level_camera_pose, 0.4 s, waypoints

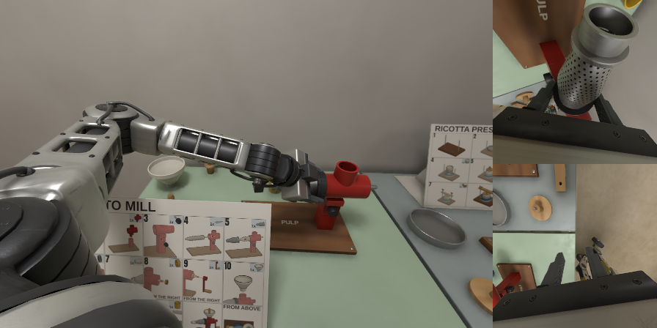R 464 256 64, 0 100 0, 18 0 -98, 41. L 181 331 396, 72 58 37, 4 -57 82, 71. Base. Head 41 34. Camera 498, 0 56 83, 100 0 0
R616564266500600500518500402041 L545583349572558537504443582071 B500500500 E500500

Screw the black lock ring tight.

L545583349571566523506462592087
